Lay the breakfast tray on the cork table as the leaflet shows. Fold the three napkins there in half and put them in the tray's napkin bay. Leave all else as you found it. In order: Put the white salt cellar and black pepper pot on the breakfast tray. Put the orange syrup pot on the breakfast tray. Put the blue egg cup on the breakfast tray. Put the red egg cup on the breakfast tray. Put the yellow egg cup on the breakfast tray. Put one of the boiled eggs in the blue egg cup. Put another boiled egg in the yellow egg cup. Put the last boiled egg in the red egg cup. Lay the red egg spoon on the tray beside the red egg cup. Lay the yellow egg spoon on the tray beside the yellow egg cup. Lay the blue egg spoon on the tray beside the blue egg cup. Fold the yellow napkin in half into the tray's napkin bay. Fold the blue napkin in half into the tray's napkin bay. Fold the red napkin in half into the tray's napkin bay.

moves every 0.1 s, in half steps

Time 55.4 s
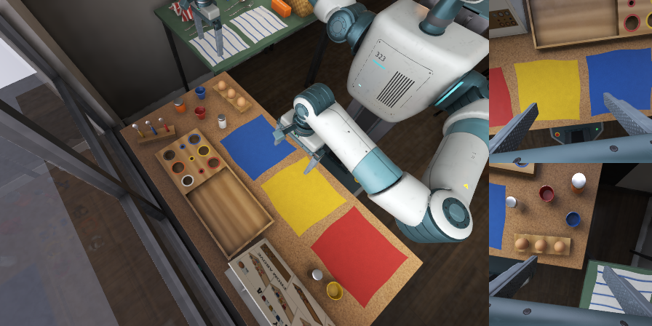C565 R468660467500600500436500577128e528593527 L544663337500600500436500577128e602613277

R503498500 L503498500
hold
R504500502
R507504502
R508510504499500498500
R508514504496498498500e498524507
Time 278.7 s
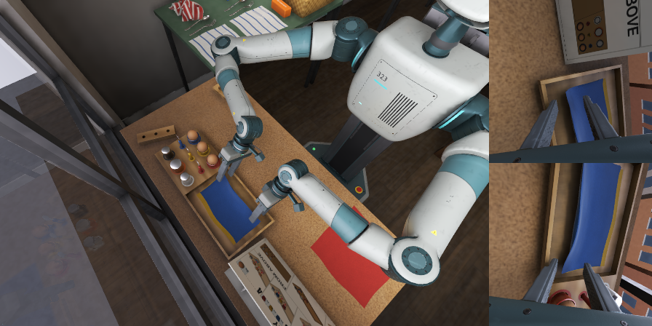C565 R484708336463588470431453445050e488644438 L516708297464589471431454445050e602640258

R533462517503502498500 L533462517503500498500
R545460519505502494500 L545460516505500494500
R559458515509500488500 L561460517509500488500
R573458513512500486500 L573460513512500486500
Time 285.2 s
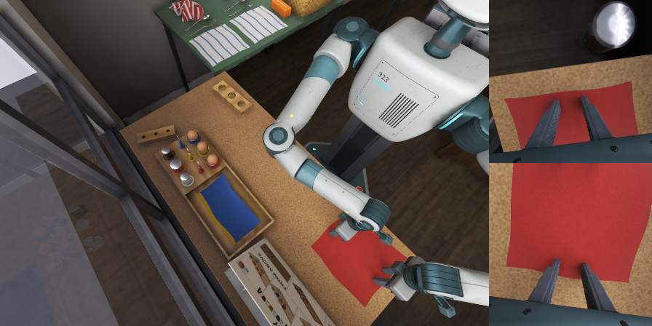C565 R593719286500600500422500437041e533653347 L625718247500600500423500437041e707635239

L502502503500500500500
R498502501500500500495 L502502503500500500495
hold
R498502501498500501495 L502502503502500499495
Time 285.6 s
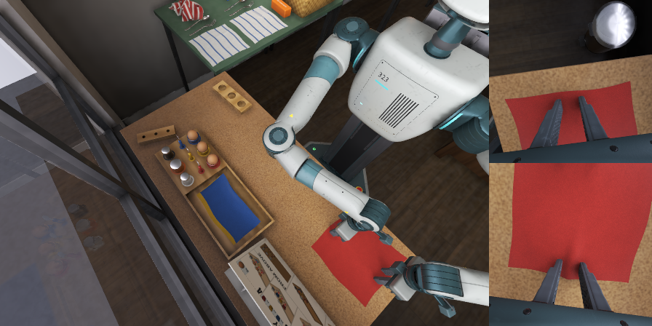C565 R593719286500600500422500437033e533653347 L625718247500600500423500437033e708635239

hold
R498502501500500500495 L502502503500500500495
hold
R498502501500500500495 L502502503500500500495
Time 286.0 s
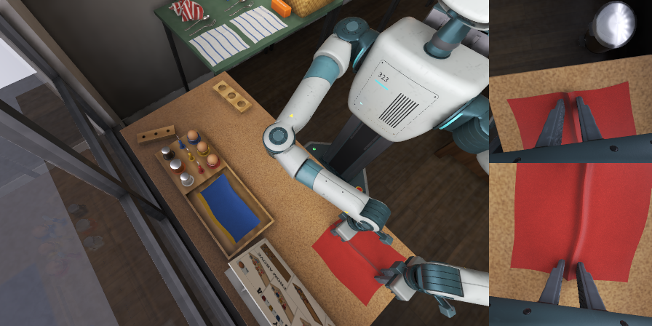C565 R593719286500600500422500437024e533653347 L625718247500600500423500437023e708635239

hold
R500502503498500501495 L500502503502500499495
hold
R500502503500500500495 L500502503500500500495
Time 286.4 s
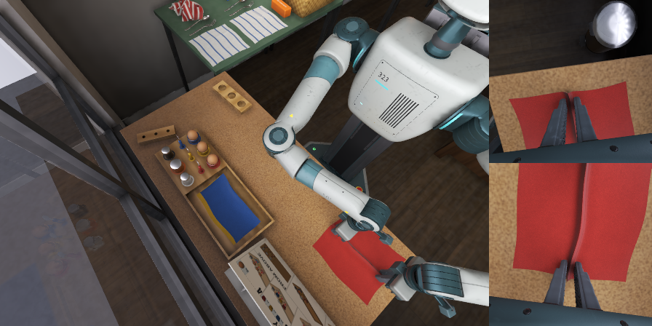C565 R593719286500600500422500437015e533653347 L625718247500600500423500437015e708635239

hold
R498502501500500500497 L502502503500500500497
hold
R500502503498500501497 L502502503500500500497
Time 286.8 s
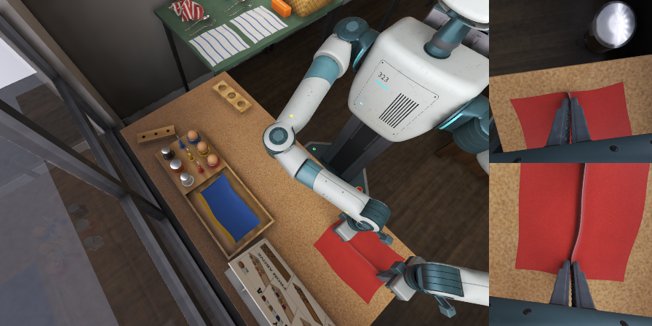C565 R593719286500600500422500437005e533653347 L625718247500600500423500437005e708635239

hold
hold
hold
hold
R500502503500500500505 L501502502502500499505
